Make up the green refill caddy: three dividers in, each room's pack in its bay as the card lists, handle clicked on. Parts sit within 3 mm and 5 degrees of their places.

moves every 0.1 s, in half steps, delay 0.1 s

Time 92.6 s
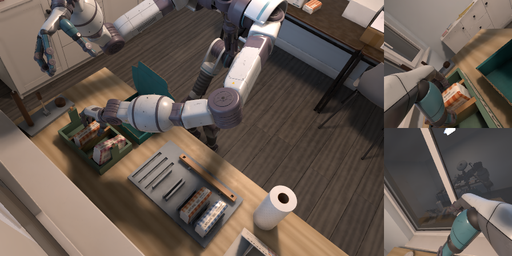C554 R428661421556556439433487427119t521486652i530630654m506630655e430731536 L420788446478597489578510438057t521481653i534403655m509403654e554698414

L511498512512504489500
L507500508
hold
hold
hold
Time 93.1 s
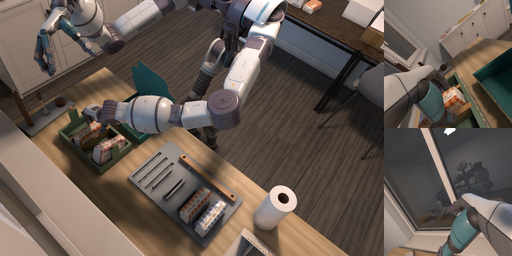C554 R428661421556556439433487427119t521486652i530630654m506630655e430731536 L422787449485599497577509437057t521481653i534403655m509403654e554701415

hold
L500504500500496500500
L498508501499494498500t500497500i500502500m500501500
Lt500494500i500506500m500505500
L498502501500498500500t500491500i500509500m500508500
Lt500489500i500511500m500510500
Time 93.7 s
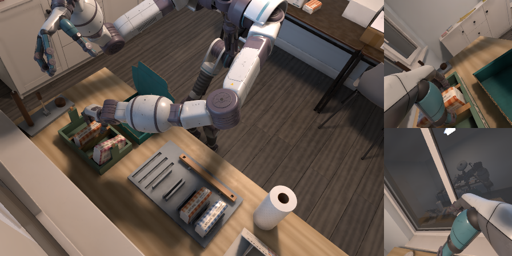C554 R428661421556556439433487427119t521486652i530630654m506630655e430731536 L422788450486599496579508439053t521478653i534406655m509405654e553701415

Lt500501500i500511500m500511500
Li500512500m500512500
Li499507500m499513500
Li499508499m499506499
Li499507499m499507499
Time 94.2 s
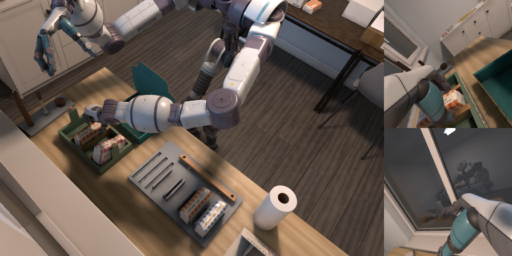C554 R428661421556556439433487427119t521486652i530630654m506630655e430731536 L422788450486599496579509439039t521478654i534419656m510419655e553701415

Lt501492499m500504498
Lt502481497i499509497m500509497
Lt502471494i498513495m499513494
L502498499t502472493i498514495m499514494
L501486502498502505500t502477494i498513496m499513495
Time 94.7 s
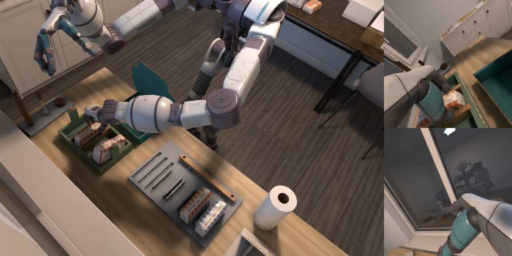C554 R428661421556556439433487427119t521486652i530630654m506630655e430731536 L422788450486599496579509439024t521469652i533426654m509424654e553701415

L502470503496502514500t503480495e518480488
L503452505494502517500i499510497m499511496e525470484
L503440505494504517500t502483496m499510497e527466483
L503436505495504516500t502489498i500507499m499508498e525468484
L499442507499502514500t502487497i499508499m500509498e516470489
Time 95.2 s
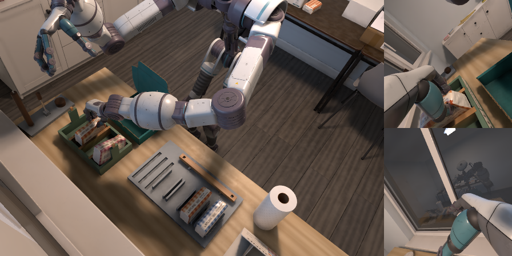C554 R428661421556556439434487427119t521486652i530630654m506630655e430731536 L422779450475597493576515437012t521463652i533431653m509429653e558696412

L488452516500502512500t502483495i498511497m499511496e504476495
L474466524498502508500t502480494i498512496m499512495e485484506
L460484539t501481495e461492517
L448492543499500503500t501485497i499508498m500508497e446492523
L453508542t501488497i498507498m500507497e447500525
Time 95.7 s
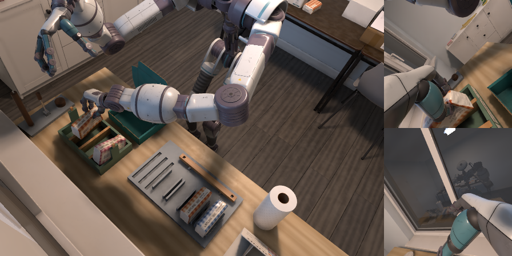C554 R428661421556556439433487427119t521486652i530630654m506630655e430731536 L417768455467594492574520436010t522463652i534433654m508432654e557690412

L464520529t501490498i498506498m500506498
L479532516t500491498i499506498m499506498
L492550507t500493499i500505499m499505499
L501560502t500494499e491536509
L500560500i499505499m500505498e493532508
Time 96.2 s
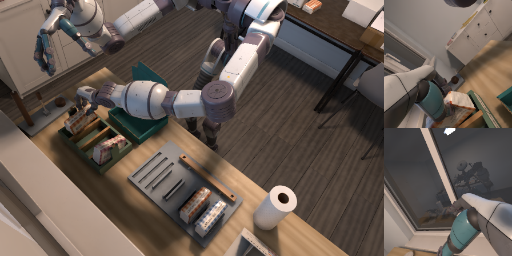C554 R428661421556556439433487427119t521486652i530630654m506630655e430731536 L409775462467594492574521436014t522466653i534432655m509431655e547695417

L500554500t500493499m500505498
L501546502t500493499i499504499
L502530499
L502522499t501493499i499503499m500504498
L502514499498500497500t501497499i500496500m500497499
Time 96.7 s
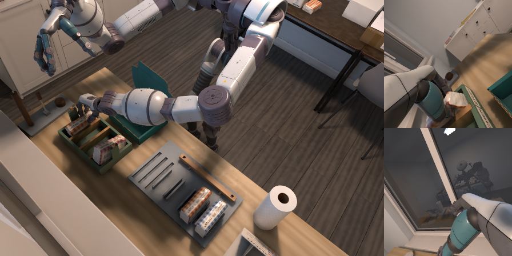C554 R428661421556556439433487427119t521486652i530630654m506630655e430731536 L408787462466594492574521436015t520468654i534433656m509431656e546702419

L502510499495500496500t501505499i500483500m500484499
L502502499495500496500t501510500i500479500m499481499
L503500498495500496500t501512500i499482499m499479499
L503498498497500495500t501514500i499486498
L505498497497500495500t501515501i500493499m500491500
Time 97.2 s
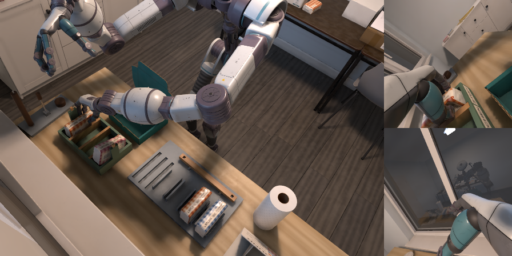C554 R428661421556556439433487427119t521486652i530630654m506630655e430731536 L409788462469594489574517435036t521469652i534413656m509412655e544700420

L505500497497500495500t501514501
L503502498495500496500t501509501m500501500
L500500500495500496500t500499500
L500496500t500495500
L501496502497500495500t500494500e490482503
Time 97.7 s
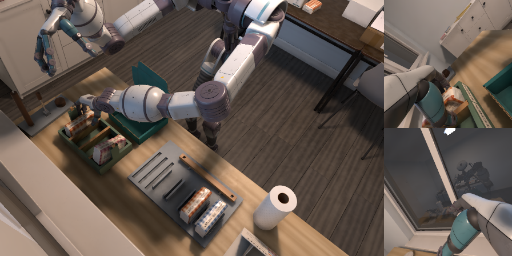C554 R428661421556556439433487427119t521486652i530630654m506630655e430731536 L410788462473595486575512434059t522484653i534405655m509405655e543697420

L502498499495500496500
L500498500
L503498501
L505492504
L507486508
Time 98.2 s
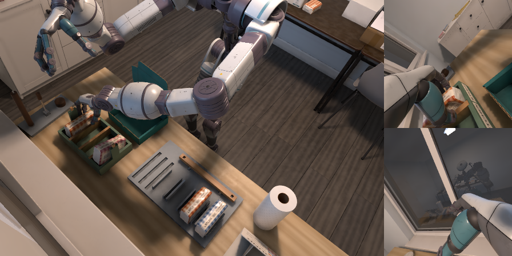C554 R428661421556556439433487427119t521486652i530630654m506630655e430731536 L410788462475595484575508434053t522479653i534405655m509405654e541694421

hold
L502496503
hold
hold
hold
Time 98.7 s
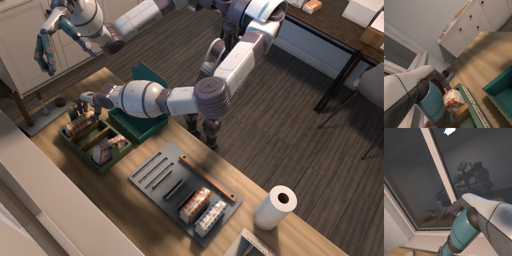C554 R428661421556556439433487427119t521486652i530630654m506630655e430731536 L411786463475595484575508434053t522479653i534405655m509405654e541692420

hold
L499502503501496502500
L499506503502494503500
L497510504500494504500
L499510503500494504500e498494501
L499506503e498494501
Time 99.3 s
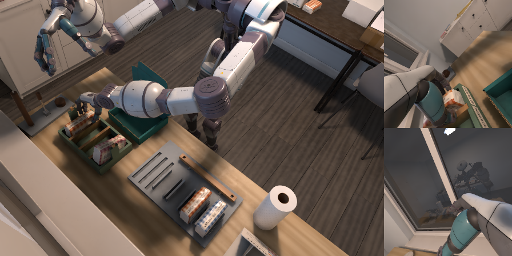C554 R428661421556556439433487427119t521486652i530630654m506630655e430731536 L411787464473595483577511437053t522479653i534405655m509405654e541691420

hold
hold
Lt500499500i500502500m500502500
Lt500495500i500506500m500505500
Lt500492500i500509500m500508500
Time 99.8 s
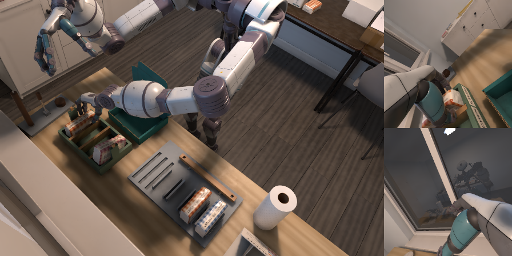C554 R428661421556556439433487427119t521486652i530630654m506630655e430731536 L411788464473595483577511438052t522478653i534406655m509406654e541691420

Lt500490500i500505500m500505500
Lt500496500i500506500m500505500
Lt499496500m500504500
Lt500498499m500502499
Lt500492498i499504499m500504499
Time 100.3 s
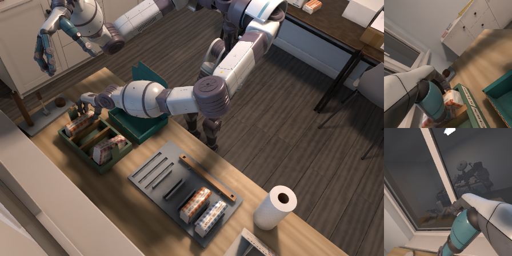C554 R428661421556556439433487427119t521486652i530630654m506630655e430731536 L411787464473595483577511438034t521470654i534416655m509415655e541691420

Lt501488497i499506498m500506498
hold
L501498502
L500490500
L497484499499500503500i500503500
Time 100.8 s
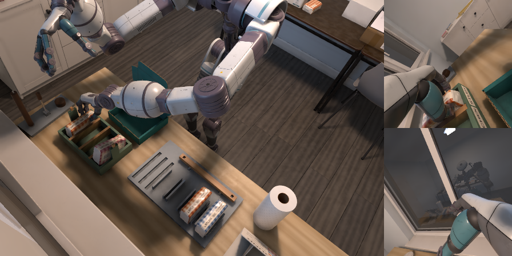C554 R428661421556556439433487427119t521486652i530630654m506630655e430731536 L411788464473595483577511438024t522463652i533419654m509419653e541691420

L496488497496502505500t500496500m500502500
L497498499494504506500t500497500
L497504499t500498500
L496508497497502502500t500498500i500502500
L498512497497502502500t500499500m500501500
